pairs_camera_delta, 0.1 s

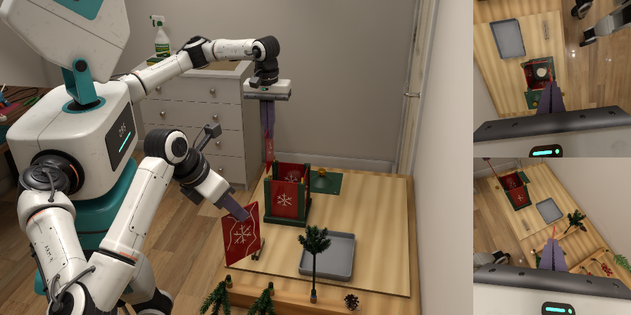R 7 120 963, 50 54 67, 58 37 -73, 2. L 97 -72 1353, 7 86 51, -96 -8 28, 2. Base. Camera 924, -7 -86 -50

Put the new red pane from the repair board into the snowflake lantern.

R: position x=+0 y=+0 z=+0 grip=-2 | L: position x=+1 y=+9 z=+5 rotation rx=-0.1 ry=+0.0 rz=+0.0 grip=-2 | base forward=+0 left=+0 turn_left=+0.0
